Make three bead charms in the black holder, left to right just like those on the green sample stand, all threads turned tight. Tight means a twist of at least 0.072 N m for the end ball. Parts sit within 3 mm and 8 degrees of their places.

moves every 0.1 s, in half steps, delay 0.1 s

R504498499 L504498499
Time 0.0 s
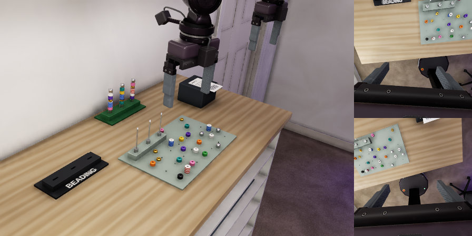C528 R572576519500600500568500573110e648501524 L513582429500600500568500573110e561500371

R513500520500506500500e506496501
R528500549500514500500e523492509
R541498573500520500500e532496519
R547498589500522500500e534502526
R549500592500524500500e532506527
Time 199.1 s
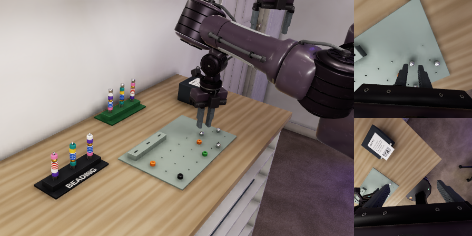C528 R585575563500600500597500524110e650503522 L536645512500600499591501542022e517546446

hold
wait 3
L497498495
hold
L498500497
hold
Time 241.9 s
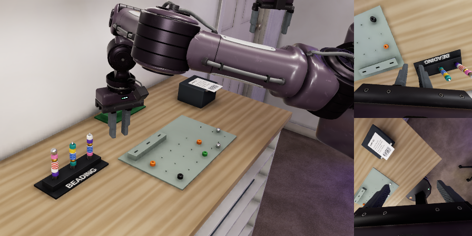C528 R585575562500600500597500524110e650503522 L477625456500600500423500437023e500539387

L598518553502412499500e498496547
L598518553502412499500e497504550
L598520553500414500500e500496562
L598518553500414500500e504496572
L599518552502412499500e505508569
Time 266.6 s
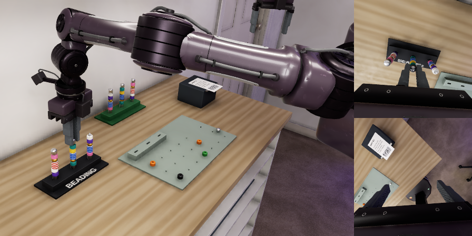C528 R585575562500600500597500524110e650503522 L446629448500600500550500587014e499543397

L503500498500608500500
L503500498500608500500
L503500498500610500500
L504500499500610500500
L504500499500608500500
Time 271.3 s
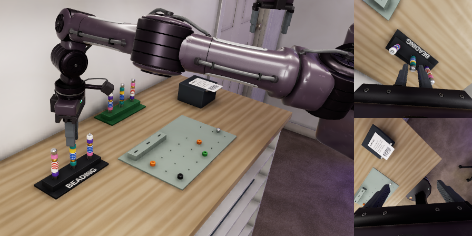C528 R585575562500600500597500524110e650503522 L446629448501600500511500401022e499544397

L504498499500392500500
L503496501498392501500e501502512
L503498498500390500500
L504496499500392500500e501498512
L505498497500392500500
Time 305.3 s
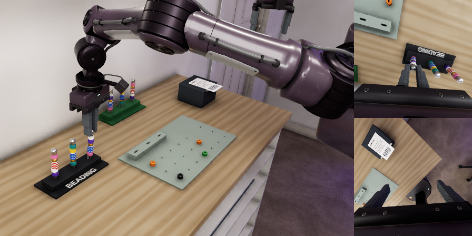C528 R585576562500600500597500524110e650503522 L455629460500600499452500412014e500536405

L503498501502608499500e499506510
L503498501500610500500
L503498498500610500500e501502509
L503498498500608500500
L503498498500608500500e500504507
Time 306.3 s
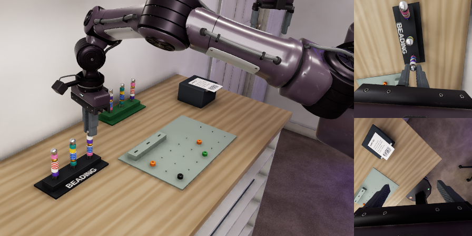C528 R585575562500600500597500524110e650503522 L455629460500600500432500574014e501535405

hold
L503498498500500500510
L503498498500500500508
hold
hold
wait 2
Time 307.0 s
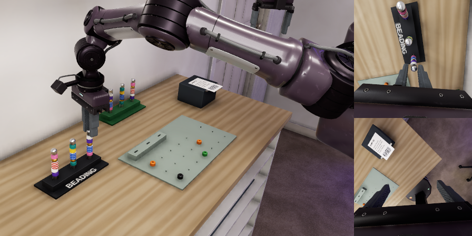C528 R585575562500600500597500524110e650503522 L455629460500600500433500575022e501534405

L503498501
L503498501498488501500
L504496499498470501500
L504496499501442502500
L503498498501412502500
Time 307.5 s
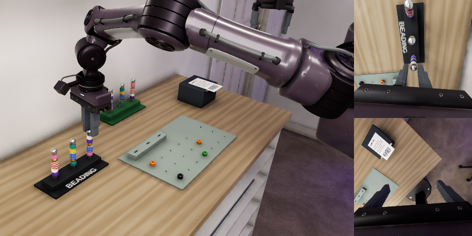C528 R585575562500600500597500524110e650503522 L455629461500600499422500562022e501535406

L503498498500396500500
L502498499500392500500
L503498498500392500500
L503498498500390500500
L504498499500390500500
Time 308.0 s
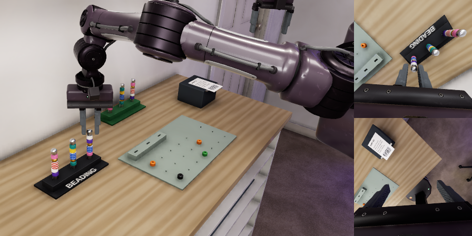C528 R585575562500600500597500524110e650503522 L455629460500600500405500468022e499540404

L504498499500392500500e499510510
L504498499500392500500
L504498499498392501500e501506512
L503498498498392501500e502498513
L503496501501392502500
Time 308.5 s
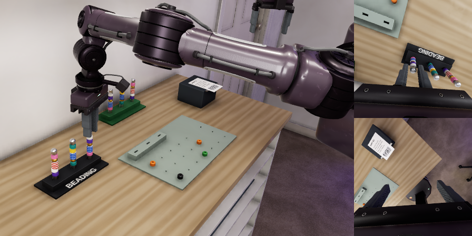C528 R585575562500600500597500524110e650503522 L455629460500600500480500402022e499543403

L504498499500390500500e501500509
L503498498500390500500
L503496501500392500500e502498513
L505500497500392500500
L504496499500392500500e501500512
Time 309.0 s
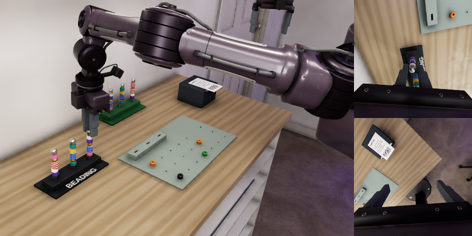C528 R585575562500600500597500524110e650503522 L455629460500600500575500433022e499542403

L503498498500390500500
L503496501500390500500e502498513
L505500497499390498500
L504496499500392500500e501500512
L503498498500392500500
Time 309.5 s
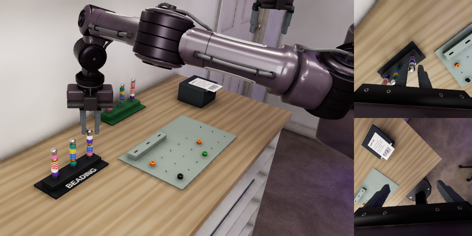C528 R585575562500600500597500524110e650503522 L455629461500600500595500531022e499543403

L503496498500392500500e501502512
L505500497500390500500e502496513
L503496501500390500500
L504498499500392500500
L504500499500424500500
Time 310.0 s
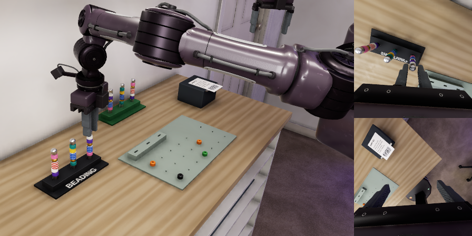C528 R585575562500600500597500524110e650503522 L455628461500600500521500598022e499543403

L502498499500470500500
L503498498500494500500
hold
L504496499500500500487
hold
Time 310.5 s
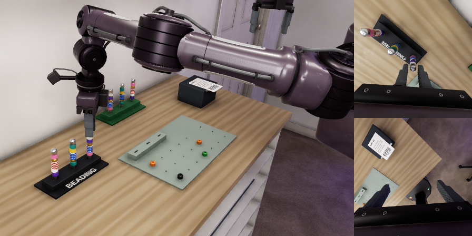C528 R585575562500600500597500524110e650503522 L455629460500600500497500600022e499544402

hold
hold
hold
hold
hold
L504500499500512500495
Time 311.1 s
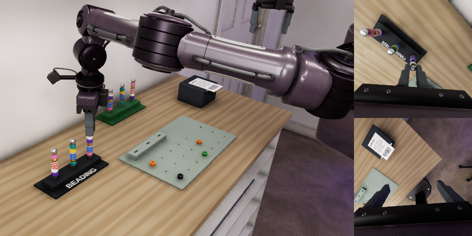C528 R585575562500600500597500524110e650503522 L455629460500600500497500600014e499544403

L504500499500530500500
L504500499501558502500
L503500498501588502500e502486511
L503500498500604500500
L503500501500608500500
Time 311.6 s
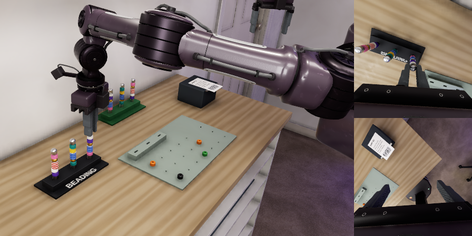C528 R585575562500600500597500524110e650503522 L455629460500600500539500592014e499543402

L503500501500610500500
L504500499500610500500
L504500499500608500500e506480516
L504500499500608500500
L503500498500608500500
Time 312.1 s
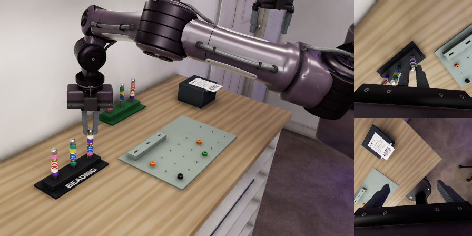C528 R585575562500600500597500524110e650503522 L455629461500600500599500513014e500538404

L503500498500610500500e501502509
L503500498500610500500
L503500498500608500500e500506507
L503500498501608502500
L502500499500608500500e500508507
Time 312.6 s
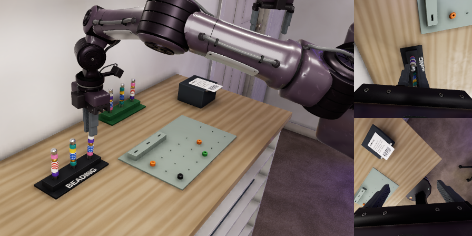C528 R585575562500600500597500524110e650503522 L455629461500600500561500420014e500537405

L502500499500610500500
L502500499500610500500e502500511
L504500499501608502500
L504498499500608500500e500504507
L503498498502610499500
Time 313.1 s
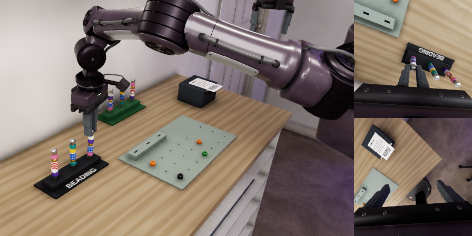C528 R585575562500600500597500524110e650503522 L455629460500600500462500408014e500536405

L502498499502608499500e499506510
L503498501500608500500
L504498499500610500500e501504512
L504498499500610500500e499510506
L503498498500608500500
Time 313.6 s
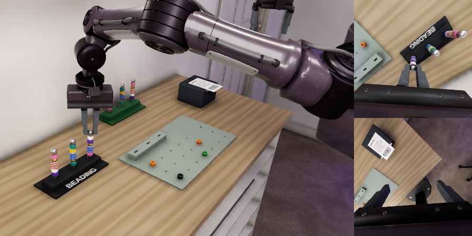C528 R585575562500600500597500524110e650503522 L455629461500600500401500487014e500536405

L503498498500608500500e501502512
L504498499500608500500
L503498498500576500500
L502498499500532500500
hold
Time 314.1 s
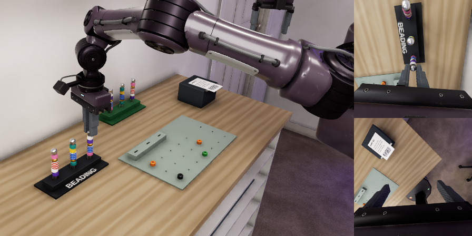C528 R585575562500600500597500524110e650503522 L455629460500600500431500572014e501536405

hold
L504498499500500500510
L504498499500500500508
hold
hold
hold
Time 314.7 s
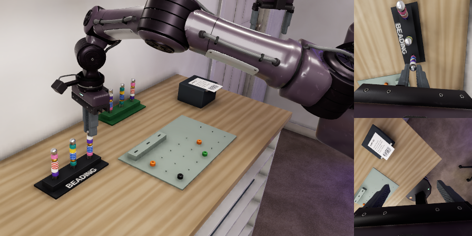C528 R585575562500600500597500524110e650503522 L455629461500600499433501575022e501536405

L503498498
hold
L503498498501488502500
L503496498501470502500
L503496498500442500500
L503498501500412500500
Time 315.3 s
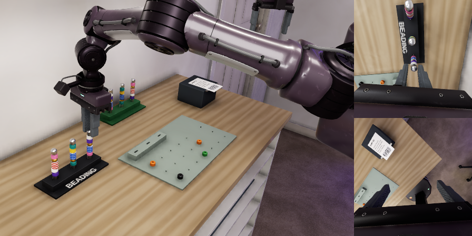C528 R585575562500600500597500524110e650503522 L455629460500600500422500562022e500536404

L504500499500396500500
L504498499500392500500
L503496501500392500500
L503498498500392500500
L503498498500390500500
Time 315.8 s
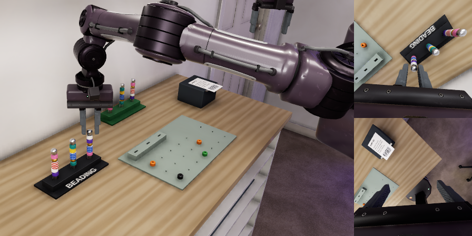C528 R585575562500600500597500524110e650503522 L455629461500600500405500468022e499541404

L504498499500390500500e501502512
L504498499498392501500
L503496501498392501500e502500513
L503498498500392500500
L504496499501392502500e501496509
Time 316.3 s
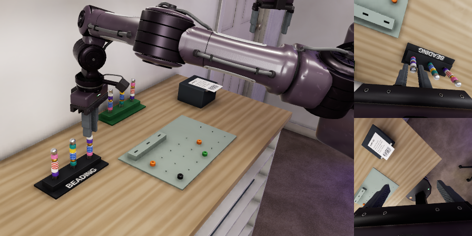C528 R585575562500600500597500524110e650503522 L455629461501600500480500402022e499543403

L505500497500390500500
L504496499500390500500e501500512
L503498498500392500500
L503498501498392501500e501506512
L503500498500390500500e501502512
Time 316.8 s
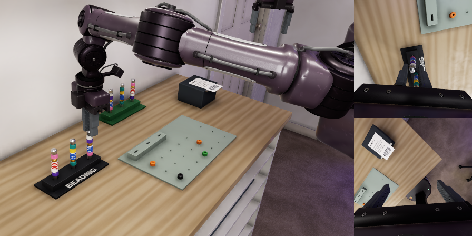C528 R585575562500600500597500524110e650503522 L455629460500600501575500433022e499543402

L503496501500390500500e502498513
L503496498500392500500e502496513
L506498498500392500500
L504498499500392500500e501502512
L503498498500390500500
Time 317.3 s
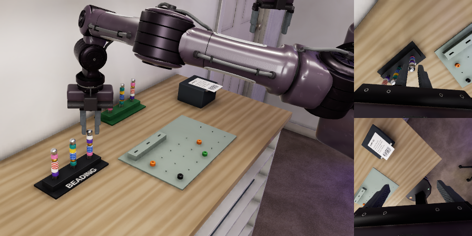C528 R585575562500600500597500524110e650503522 L455629461500600500595500531022e499543402

L503496501500390500500e502498513
L503500498500392500500
L504496499500392500500e502498513
L505498497500392500500
L504496499500424500500
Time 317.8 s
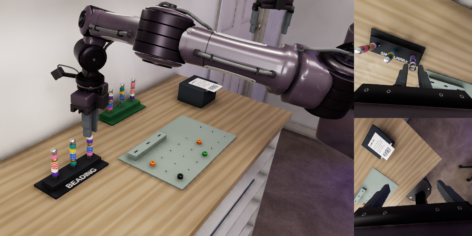C528 R585575562500600500597500524110e650503522 L455629460500600500520500598022e499542403

L503500498500470500500
L503498501500494500500
hold
L504498499500500500487
hold
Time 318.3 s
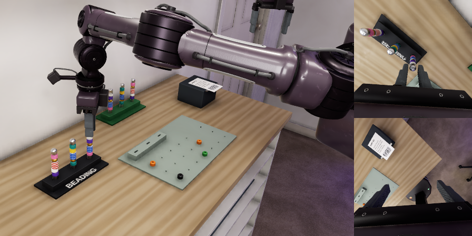C528 R585575562500600500597500524110e650503522 L455629461500600500496500600022e499543403

hold
hold
L503498498501502502500
L503498498501512502500
L502498499500528500495
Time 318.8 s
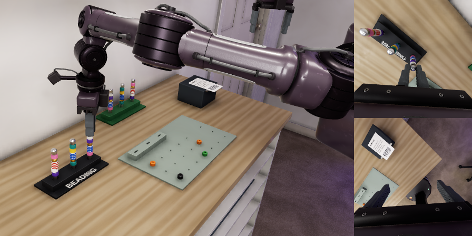C528 R585575562500600500597500524110e650503522 L455629460500600500498500600014e499543402

L503498501500558500500
L504498499500588500500e503488515
L504498499500604500500
L504498499500608500500e504484514
L504498499500610500500
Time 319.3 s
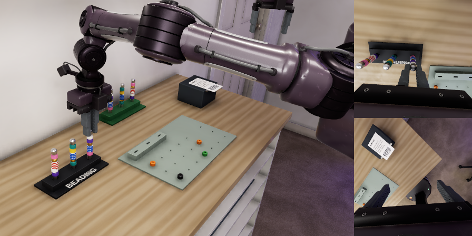C528 R585575562500600500597500524110e650503522 L455629460500600500565500576014e499541403

L503498501500610500500
L503498501501608502500
L504498499501608502500
L504498499500608500500e502498513
L504498499500608500500
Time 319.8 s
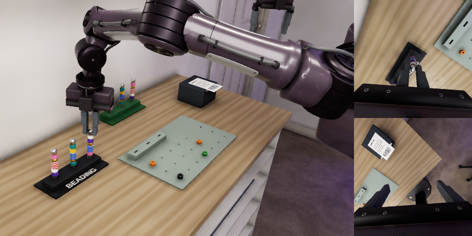C528 R585575562500600500597500524110e650503522 L455629461500600500598500481014e500537404

L503498498500608500500e499506510
L503498498500610500500
L503498498500610500500e501504512
L504498499500608500500e499508510
L503498498500608500500
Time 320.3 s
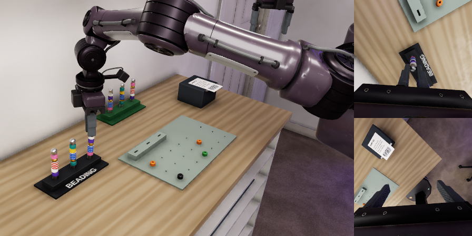C528 R585575562500600500597500524110e650503522 L455629461500600500533500406014e500537404

L502498499500610500500e501504512
L503498501500608500500
L504498499502608499500e501502509
L504498499503610501500
L503498498501610502500e499506506
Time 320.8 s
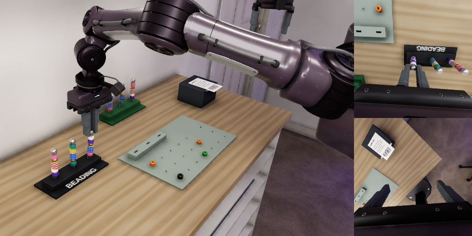C528 R585575562500600500597500524110e650503522 L455629461500600500435500424014e500537405

L504498499500608500500
L503498498500608500500e501502512
L504498499500610500500e499506510
L504498499500608500500
L503498498500608500500e501502512
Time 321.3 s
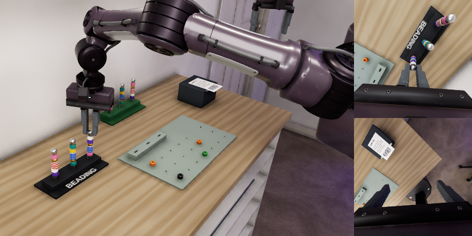C528 R585575562500600500597500524110e650503522 L455629461500600500402500518014e500537404

L503498498500608500500
L502498499500576500500
L503498501500532500500
hold
hold
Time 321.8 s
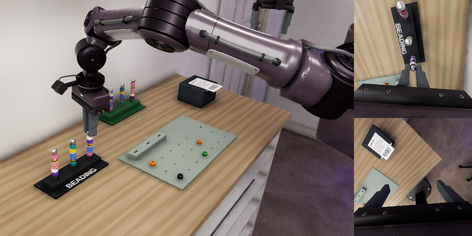C528 R585575562500600500597500524110e650503522 L455629460500600500433500575014e501535405

L503498498500500500510
L503498498500500500508
hold
hold
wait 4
L504498499500498500500
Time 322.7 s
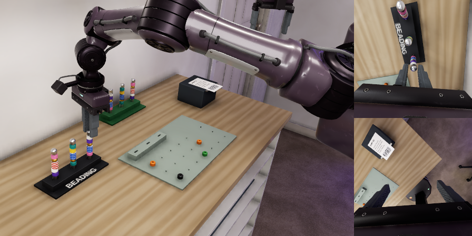C528 R585575562500600500597500524110e650503522 L455629460500600500433500575022e501535405

L504496499500488500500
L503496501500472500500
L503498498500442500500
L503498498500412500500
L503498498500396500500
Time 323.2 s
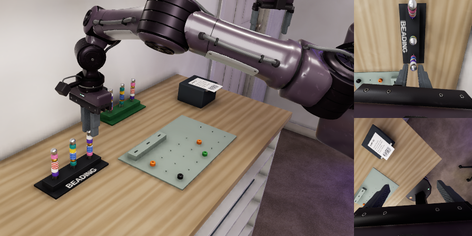C528 R585575562500600500597500524110e650503522 L455629461500600500417500556022e500537405

L504498499500392500500
L504498499498392501500
L503498498498392501500
L504498499500390500500
L504498499501390502500e500504507
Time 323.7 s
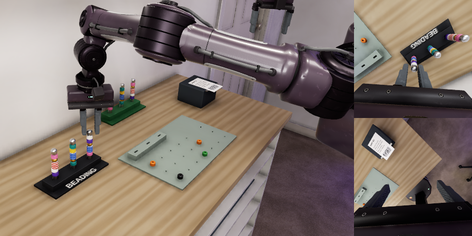C528 R585575562500600500597500524110e650503522 L455629460500600499409500459022e499542404

L503498498500392500500
L503496501500392500500e502498513
L503498498500390500500
L504496499500392500500e501500512
L503500498498390501500
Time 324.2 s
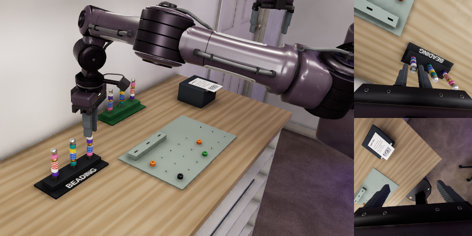C528 R585575562500600500597500524110e650503522 L455629461500600500490500400022e499542403

L503498501498390501500e502500513
L503498498500392500500
L504496499500392500500e501500509
L505498497500390500500
L503496501500392500500e501502512
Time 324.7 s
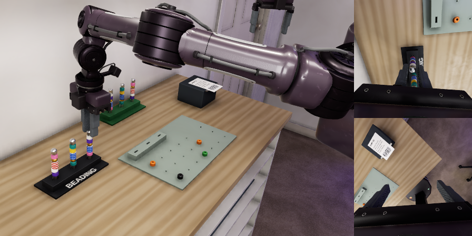C528 R585575562500600500597500524110e650503522 L455629460500600500581500442022e499542403

L503500498500392500500e501500512
L503498501500392500500e502498513
L504498499500390500500e502498513
L504496499500390500500
L504496499500392500500e501502512
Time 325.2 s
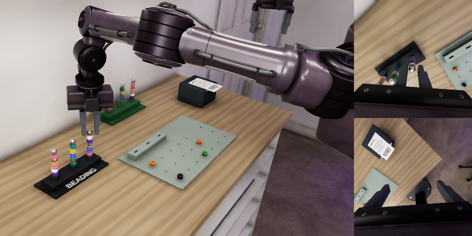C528 R585575562500600500597500524110e650503522 L455629461500600500591500541022e499542403

L503498498500392500500
L503498498500390500500e501500512
L505500497500392500500
L504496499500426500500
L503498498500468500500
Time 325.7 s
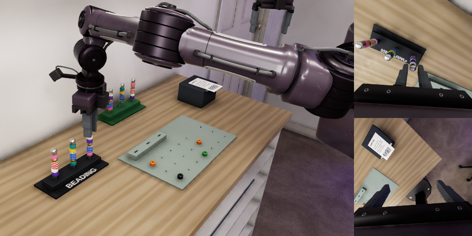C528 R585575562500600500597500524110e650503522 L455629461500600500511500599022e499543402

hold
hold
L504498499500502500487
hold
hold
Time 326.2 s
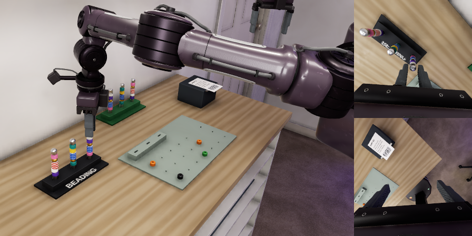C528 R585575562500600500597500524110e650503522 L455629461500600500497500600022e499543402

hold
hold
L503500498500512500500
L503502498500528500495
L504504499500558500500e503492515
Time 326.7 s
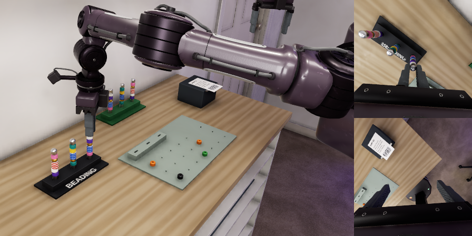C528 R585575562500600500597500524110e650503522 L455629460500600500504500600014e499543402

L504504499500588500500
L503504498500604500500
L502504499500610500500e504486517
L503504501500612500500
L504504499498610501500
